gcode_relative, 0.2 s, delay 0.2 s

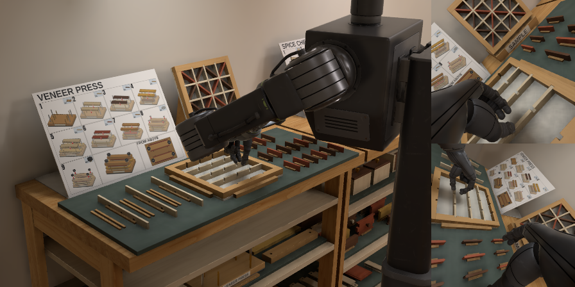R 379 -414 163, 0 0 -100, 87 50 0, 81, tips 13 -11 103, 20 89 104, 5 90 105, -9 33 56, -18 32 50. L 423 -161 71, 0 -2 -100, -92 39 0, 12, tips 12 -27 105, 19 -51 105, 5 -51 105, -8 -34 56, -18 -33 50. Base. Camera -320 1216 705, 48 -80 -35, -86 -51 0

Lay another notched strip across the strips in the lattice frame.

T2 G91 G1 X7.6 Y17.9 Z0.1 A0.1 B-0.1 C-7.6 S11.9
